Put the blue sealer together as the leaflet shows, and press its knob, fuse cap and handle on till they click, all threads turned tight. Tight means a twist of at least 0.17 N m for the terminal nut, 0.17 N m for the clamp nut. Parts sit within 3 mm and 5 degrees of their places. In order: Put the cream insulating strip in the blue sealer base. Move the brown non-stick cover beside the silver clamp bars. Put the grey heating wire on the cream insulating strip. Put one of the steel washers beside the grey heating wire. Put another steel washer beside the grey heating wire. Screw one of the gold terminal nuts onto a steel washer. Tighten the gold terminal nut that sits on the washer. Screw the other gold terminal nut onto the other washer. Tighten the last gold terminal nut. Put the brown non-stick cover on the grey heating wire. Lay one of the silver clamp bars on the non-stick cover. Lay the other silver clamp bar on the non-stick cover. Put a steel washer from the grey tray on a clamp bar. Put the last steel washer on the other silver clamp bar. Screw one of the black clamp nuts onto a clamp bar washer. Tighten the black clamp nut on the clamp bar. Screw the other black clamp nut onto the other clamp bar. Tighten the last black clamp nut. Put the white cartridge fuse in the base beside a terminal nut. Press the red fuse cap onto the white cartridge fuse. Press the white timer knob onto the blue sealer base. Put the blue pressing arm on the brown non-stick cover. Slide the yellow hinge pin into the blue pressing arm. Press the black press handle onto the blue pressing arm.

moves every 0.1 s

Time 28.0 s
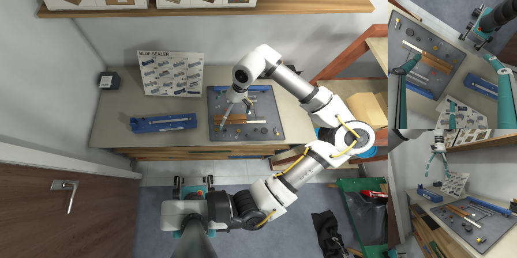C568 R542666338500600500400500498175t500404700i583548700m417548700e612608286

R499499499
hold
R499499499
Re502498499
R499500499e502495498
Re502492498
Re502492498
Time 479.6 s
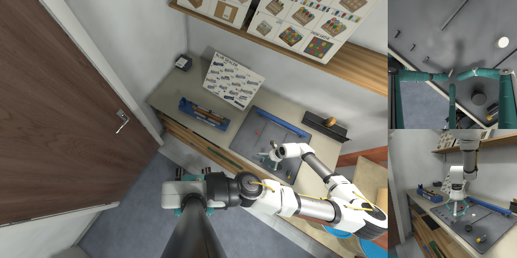C568 R626771296500600500595500469019t500484667i514508668m486508668e639645226

R499504499500497500500
R499504499500497500500
R499504500
R499504500
R499504500
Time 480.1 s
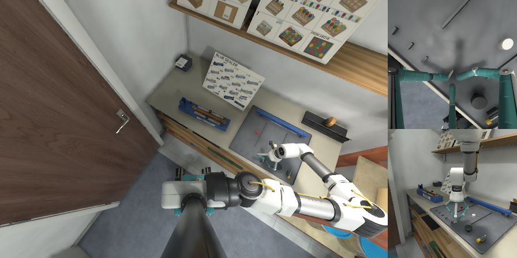C568 R626773296499600500596500472019t500484667i514508668m486508668e640646227

R499504499
R499504499500499499500
R499503499
R498503500
hold
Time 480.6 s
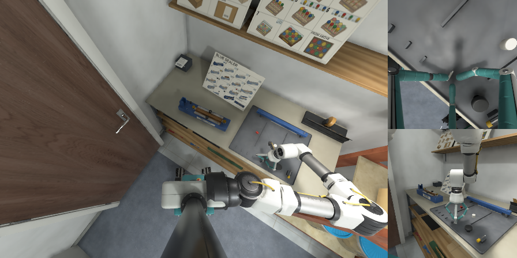C568 R626775296500600499596500473019t500484667i514508668m486508668e640646228

hold
hold
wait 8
R498505501501500500500e501504502
R498511501e502506505
R498513501e502506509
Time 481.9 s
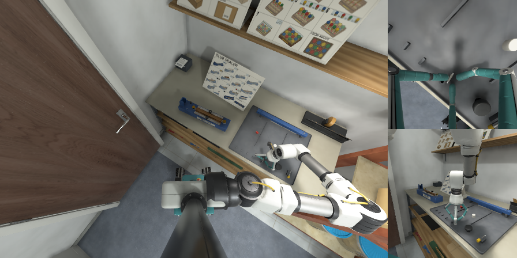C568 R625778297500600500596500473019t500484667i514508668m486508668e640648229

R499512501e502505508
R499508500
R499504500
Rt500499501
Rm499500500
Rt500501501i498499500m502499500
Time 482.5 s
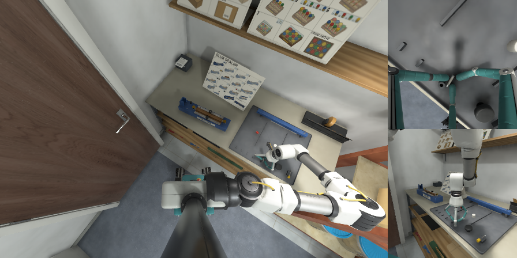C568 R626780297500600500596500473019t500485666i514508667m486508667e641648231

Rt500504501i496497500m504497500
hold
R500502499500499500500t500504501i496498500m504498500
Rt500504501i496498500m504498500
Rt500504501i496498500m504498500
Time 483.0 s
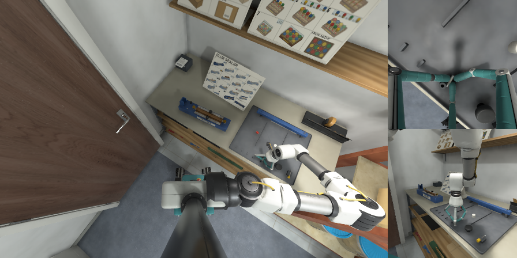C568 R626780297500600501596500473008t500488667i509505667m492505667e642648231

Rt500504501i496498500m504497500
Rt500499501i496497500m504497500
Ri496497500m504497500
Rt500502499i499499498m502499498
Rt500505498i496498497m504498497
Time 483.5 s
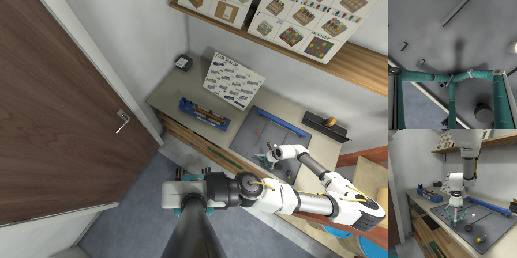C568 R626780297500600501596501473003t500488667i506503668m495503668e642648231

hold
hold
R500498499
R500494499
R500490499
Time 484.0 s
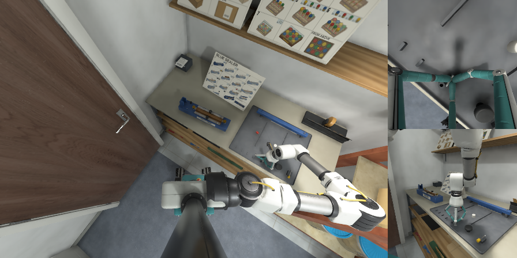C568 R626780297500600501596500473002t500490666i505503667m495503667e641648231

R499487499
R498488499
R498491499
hold
hold
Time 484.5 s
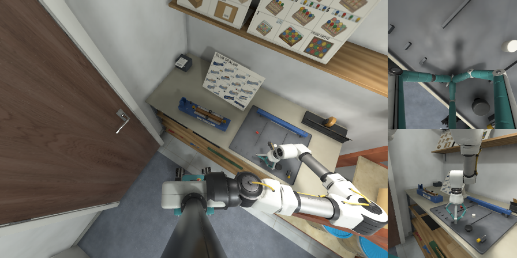C568 R626776297500600501596500473002t500490666i505503667m495503667e640647228

R499498500
hold
hold
R494498498
R490498496
R488499495
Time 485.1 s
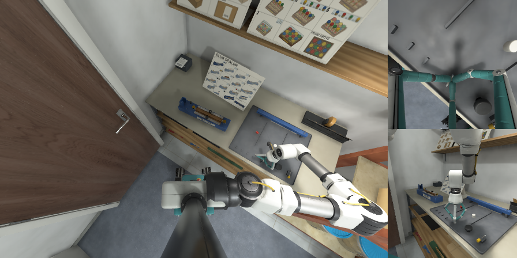C568 R624775296500600501596500474002t500490666i505503667m495503667e640647228

R489499495
R492501496
R495501498
hold
hold
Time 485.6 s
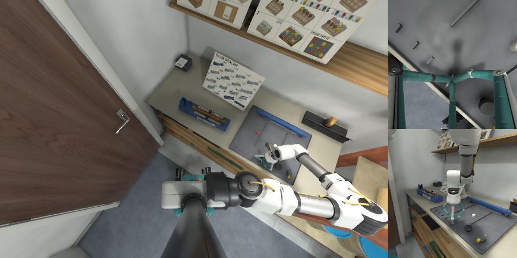C568 R621776295500600501596500473002t500490666i505503667m495503667e640647229

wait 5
R499500499
hold
hold
Rt500503499
Rt500502500i498499498m502499498
R498499500t500499500i502501499m498501499
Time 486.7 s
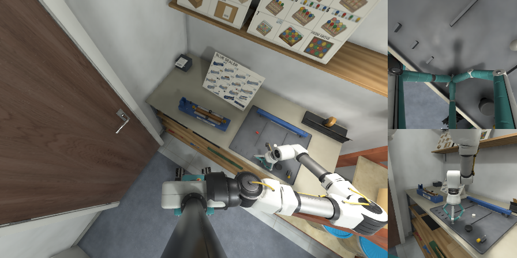C568 R622776295500600500596500473002t500490666i505504667m495503667e640647229

Rt500498501i505502500m495503500
Rt500498501i505502501m495502501
Ri504502501m496502501
Rt500498500i503502500m497501500
Rt500495500i505503500m495503500
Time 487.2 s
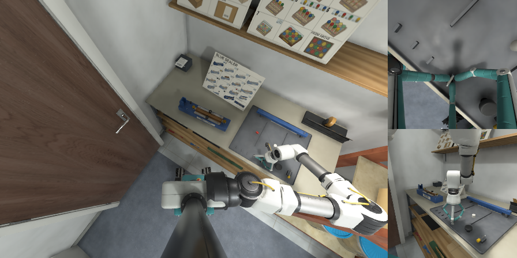C568 R621776295500600500596500473013t500487668i511507668m489506668e640647229

hold
hold
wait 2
R499498500
R499493500
R500485500
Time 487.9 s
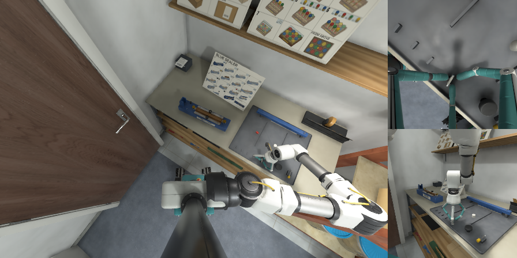C568 R621776295500600501596500473022t500483668i515509668m485509668e640647229

R501474501
R501467503e495496482
R501466505
R502471504
R501479503
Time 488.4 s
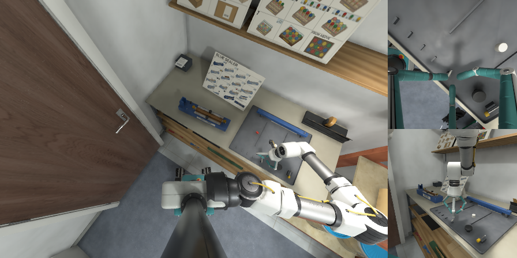C568 R623764297500600501596500473022t500483668i515509668m485509668e638644222

R500487502
R499493501
hold
hold
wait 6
Rt500497504i502501504m498501504
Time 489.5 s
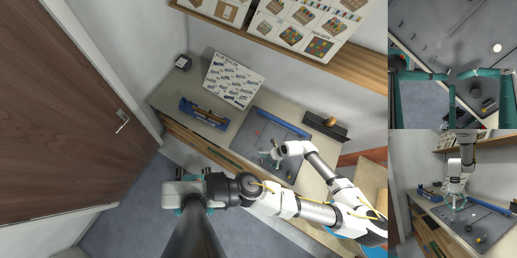C568 R623761297500600501596500473022t500483668i515509668m485509668e638643221

Rt500480519i516509519m484509519
Rt500451530i540523530m460523530
Rt500435525i551529526m449529526
Rt500448510i543525511m457525511
Ri528516501m472516501
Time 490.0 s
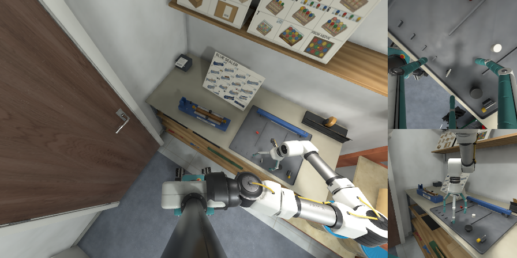C568 R623761297500600501596500473153t500413701i570540701m430540701e638643221

Rt500491499
hold
hold
R499499500500508500500t500507500i495497500m505497500
R498498501500515500500t500512500i490494500m510494500
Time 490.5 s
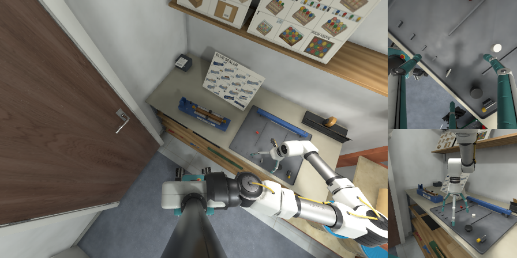C568 R623761297500600501596500472175t500406700i582547700m418547700e638643221

R498498501500520500500t500512500i491495500m509495500
R498498502500522500500t500511500i491495499m509495499
R498498502500522500500t500512500i491495500m509495500
R498498502500523500500t500511500i491495500m509495500e501503500
R498498501500523500500t500511500i490494500m510494500
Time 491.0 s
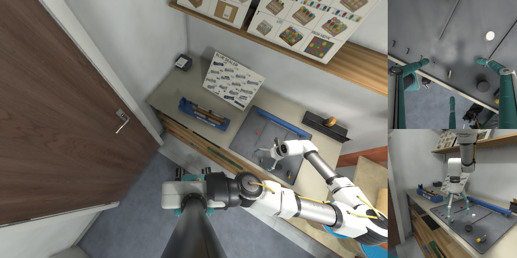C568 R623760298500600500582500443137t500427700i566538700m434538700e638644222

R498498501500523500500t500512500i490494500m509495500
R498498501500523500500t500511500i490494500m509495500
R498498502500523500500t500511500i490494500m510494500
R498498502500523500500t500512500i490494500m510494500e500505500
R498498501500522500500t500512500i490494500m510494500
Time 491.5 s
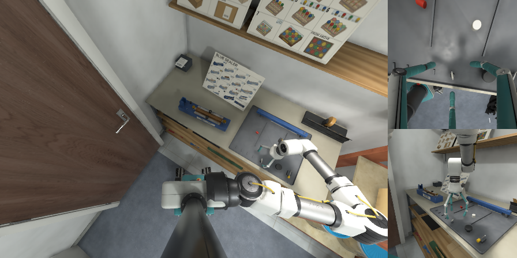C568 R622760299500600500557501418099t500446700i549528700m450529700e638645222

R498498501500522500500t500512500i490494500m510494500
R498498501500523500500t500512500i490494500m510494500
R498498501500523500500t500512500i490494500m510494500
R498498501499523499500t500512500i489494500m511494500
R498498501498524499500t500512500i489494500m511494500
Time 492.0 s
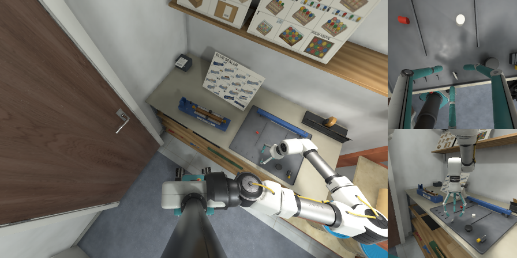C568 R622760299500600500527500404061t500466700i533519700m466519700e638645222

R498498502496524499500t500513500i489494500m511494500
R499499503494525498500t500513500i489494500m511494500
R499499503491526498500t500513500i489494500m511494500
R499500503490527497500t500512500i489494500m511494500e506512526
R499500502489527497500t500506500i489494500m511493500
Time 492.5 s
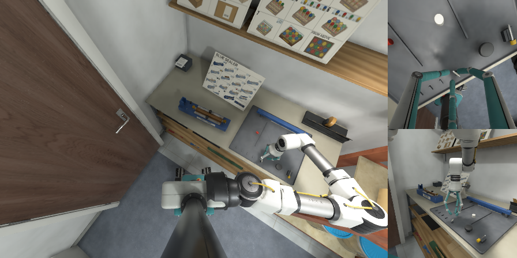C568 R622760300501600490488490401021t500487700i516509700m483510700e641647230

R499500502489527497500t500503499i497498499m503498499
R499499501489527498500t500507498i493496497m508496497
R499499502489527498500t500501500i497498500m503498500
R500500502489526498500t500502499i495497499m505497499
R500501501488526497500t500505498i492495497m508495497
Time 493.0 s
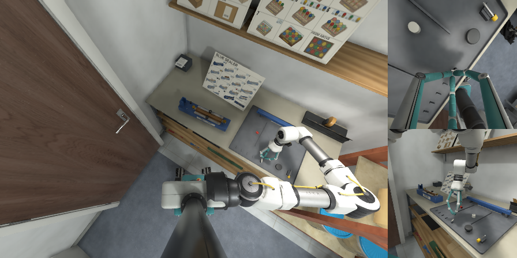C568 R622760300497597474450476417003t500493699i507504699m492504699e642651240

R500501501487525497500t500499500i501500500m500500501
R499502502484523496500t500497502i502501502
R499504503480520495500
R499506503477517494500
R498508503476515493500
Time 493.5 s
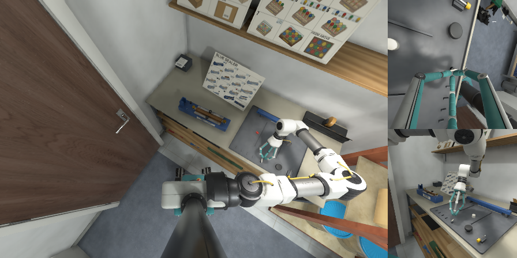C568 R622761299490588453425462446005t500491700i508504700m492504700e642656256

R498508502476514493500
R499509501475513494500
R499509501475513494500e485525551
R499509502475513494500e481526551
R499507501478512494500
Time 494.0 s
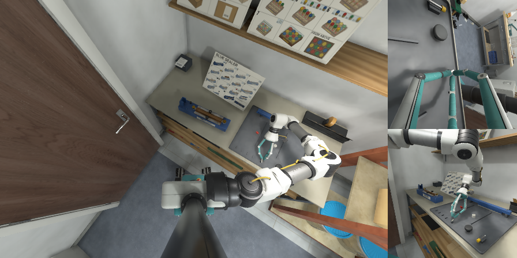C568 R621764298484565426413455479005t500491700i508504700m492504700e637667277

R499506500481510495500
R500505499486507496500
R499503499491505498500
R499501499
hold
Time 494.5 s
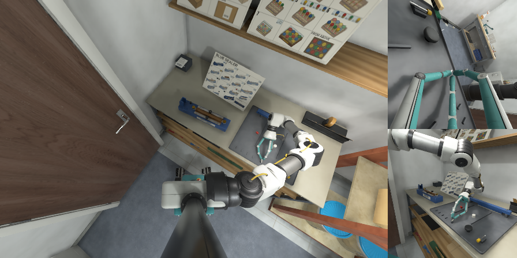C568 R621766298478550416410457498005t500491700i508504700m492504700e632675287

R499499499500500499500
hold
hold
hold
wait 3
R500498498
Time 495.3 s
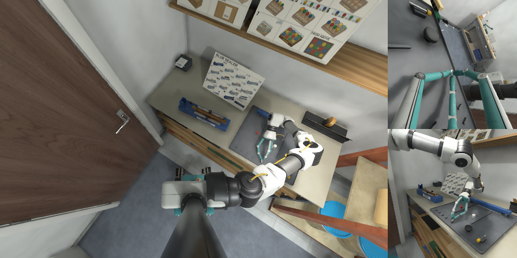C568 R621766298478550416410457498005t500491700i508504700m492504700e632675287

hold
hold
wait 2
Rt500496500i504503500m496502500
Rt500495500i505503500m495503500
hold
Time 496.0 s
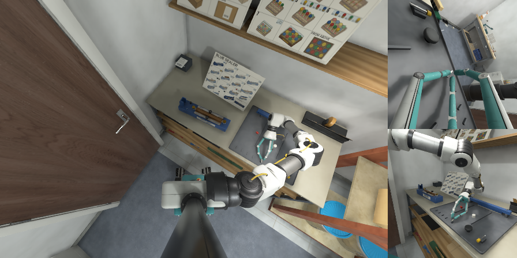C568 R621766298478550416410457498009t500489700i509506700m491505700e632674287

hold
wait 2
R498501498
R498505496500500501500
R498509495
R498509495
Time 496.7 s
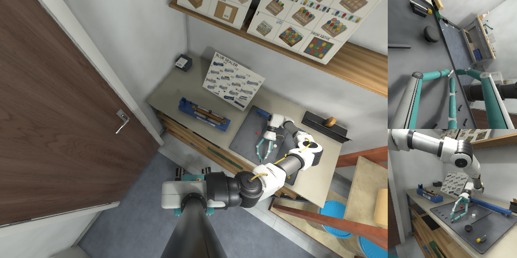C568 R621768297478550416410457498016t500486700i512507700m487507700e632675287

R498508496
R499505497
R499503497
hold
hold
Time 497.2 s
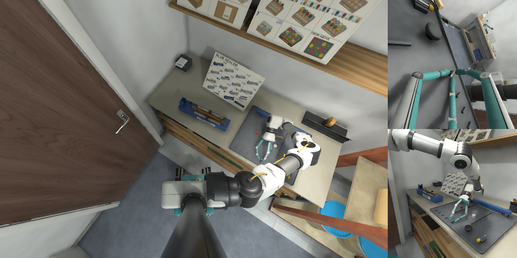C568 R621771296478550416410456498016t500486700i512507700m487507700e631677288

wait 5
R499498500
R500498500t500504500i497498500m503498500
Rt500504499i497498499m503498499
Rt500508497i491495497m509495497
R499499499t500501500i499500500m501500500
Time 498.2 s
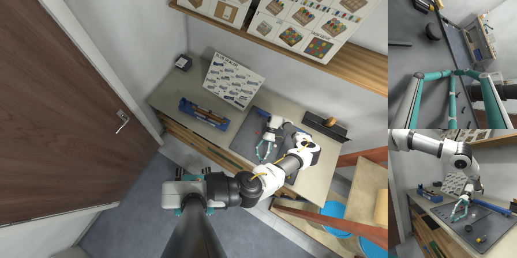C568 R621770296478550416410457498009t500490699i510506699m490506699e631677288

Rt500504499i496498499m504498499
Rt500507498i492495497m509495497
Rt500510496i488493494m513492494
Ri488493495
R499498499m511493495
